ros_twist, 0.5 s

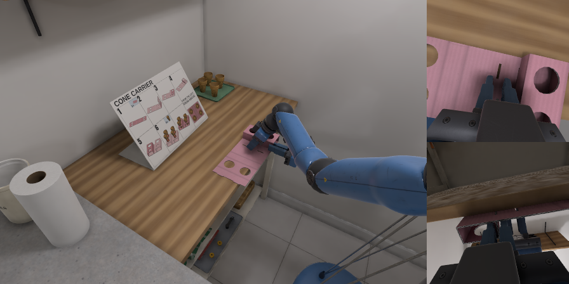R 544 -184 879, 99 14 0, -14 99 0, 11. L 616 -136 880, 45 7 -89, 16 -99 0, 20. Base. Camera 193 610 1591, 50 -59 -64, -76 -65 0

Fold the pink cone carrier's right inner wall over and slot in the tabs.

right_twist: {linear: {x: -0.046, y: 0.006, z: -0.002}, angular: {x: 0.16, y: 0.02, z: 0.00}}
right_gripper: {position: 0.012}
left_twist: {linear: {x: -0.002, y: 0.000, z: 0.040}, angular: {x: 0.00, y: 0.00, z: 0.00}}
left_gripper: {position: 0.020}
cmd_vel: {linear: {x: 0.000, y: 0.000}, angular: {z: 0.000}}
